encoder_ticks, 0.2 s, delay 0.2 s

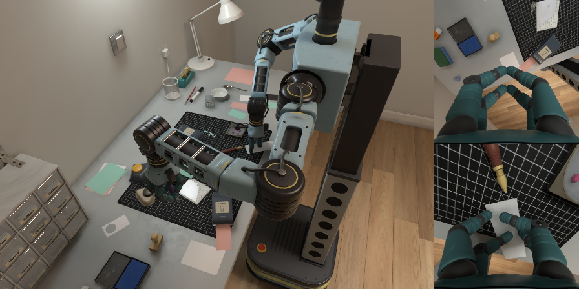R joints 61 28 -116 114 -133 68 -12, 256 -66 768, 0 0 -100, 38 -92 0, 11, tips 18 -31 131, 19 -3 123, -19 28 131, -19 3 123. L joints 92 101 -88 114 -89 93 -102, 349 470 1050, 0 0 -100, -42 -91 0, 0, tips 18 7 130, 19 -7 130, -19 -6 130, -19 7 130. Torso joints 765. Camera -6 890 1740, 30 -65 -70, -92 -38 -4
2741,2366,724,3340,538,2822,1912,11,18,-31,131,19,-3,123,-19,28,131,-19,3,123,3091,3196,1044,3344,1038,3108,889,0,18,7,130,19,-7,130,-19,-6,130,-19,7,130,765

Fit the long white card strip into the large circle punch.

2690,2380,774,3331,519,2858,2113,10,19,-29,131,19,-3,123,-19,28,131,-19,3,123,3091,3194,1044,3343,1038,3109,889,0,18,5,130,19,-4,129,-19,-2,129,-19,4,129,765
